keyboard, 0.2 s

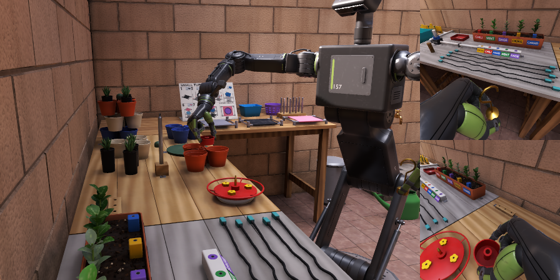R -13 291 1262, 33 85 -41, -78 -1 -63, 30, tips 15 16 124, 15 78 125, 6 45 63, -10 43 56, -22 42 50. L 485 326 843, -45 83 33, 60 0 80, 10, tips 16 -29 124, 15 -63 125, 7 -45 63, -10 -43 56, -22 -42 51. Base. Camera 469, 0 23 97, 100 0 0

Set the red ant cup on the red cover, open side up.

R> d27 f7 s37 q8 x15 L> x10
